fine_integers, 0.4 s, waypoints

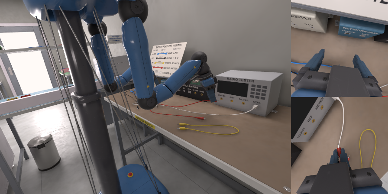R 424 -346 103, 23 -22 -95, -66 -75 1, 11. L 477 221 88, 41 0 -91, 0 -100 0, 94. Base. Camera -254 -742 403, 52 79 -33, 81 -58 -11
42382,-34576,10321,27932,-10533,4530,1083,47702,22055,8845,30703,-58,6536,9400,0,0,0

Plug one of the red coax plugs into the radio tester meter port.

46136,-39031,10301,30338,-3835,5163,0,47690,22057,8844,30707,-56,6534,9400,6,3,3
